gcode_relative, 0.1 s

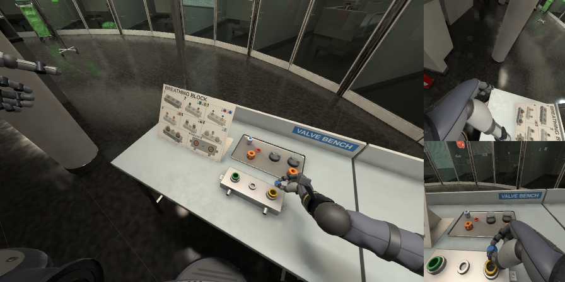R 447 -214 119, 37 52 -77, 82 -57 1, 3, tips 16 34 124, 16 59 125, 6 45 62, -10 43 56, -22 42 51. L 393 409 509, 71 -27 -65, 6 -90 43, 96, tips 15 12 123, 21 -106 124, 4 -106 125, -13 -107 122, -28 -104 102. Base. Camera 129 10 661, 68 8 -73, 12 -99 0

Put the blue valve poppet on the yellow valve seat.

T1 G91 G1 X-3.8 Y-0.3 Z-5.1 A0.0 B0.0 C0.0 S0.1
